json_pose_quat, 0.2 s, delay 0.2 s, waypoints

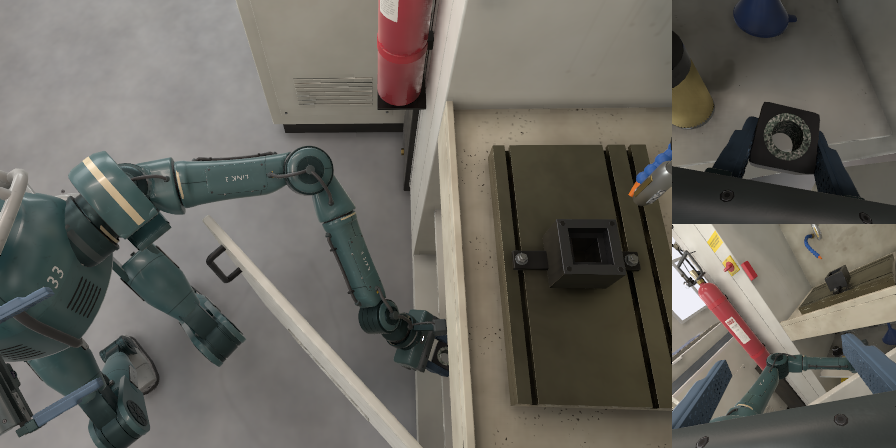R 299 73 1081, 18 98 -7, 93 -20 -32, 110. L 602 484 552, 64 31 -70, 44 -90 1, 50. Camera 623 252 1669, -33 23 -92, 68 73 -7
{"right": {"position": [0.299, 0.073, 1.081], "rotation": [0.516, -0.632, -0.369, -0.446], "gripper": 0.110}, "left": {"position": [0.602, 0.484, 0.552], "rotation": [0.084, -0.898, -0.210, -0.377], "gripper": 0.050}}

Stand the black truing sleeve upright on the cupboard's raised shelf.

{"right": {"position": [0.299, 0.073, 1.082], "rotation": [0.516, -0.631, -0.369, -0.446]}, "left": {"position": [0.644, 0.505, 0.497], "rotation": [0.081, -0.900, -0.207, -0.376], "gripper": 0.041}}
